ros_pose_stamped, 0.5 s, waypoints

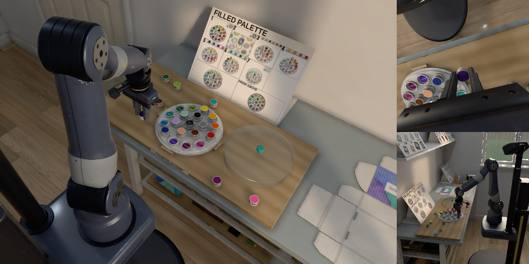R 370 138 97, 0 1 -100, 0 100 1, 26. Base. Camera -134 -400 867, 55 34 -76, 58 -81 6
pose: {position: {x: 0.3702, y: 0.1384, z: 0.0966}, orientation: {x: 0.000, y: 1.000, z: 0.006, w: 0.001}}
gripper: {position: 0.0260}
base: {forward: 0.0000, left: 0.0000, turn_left: 0.000}

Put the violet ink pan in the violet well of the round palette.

pose: {position: {x: 0.3769, y: 0.0262, z: 0.0866}, orientation: {x: 0.004, y: 1.000, z: 0.004, w: -0.001}}
gripper: {position: 0.0004}
base: {forward: 0.0000, left: -0.0001, turn_left: 0.000}
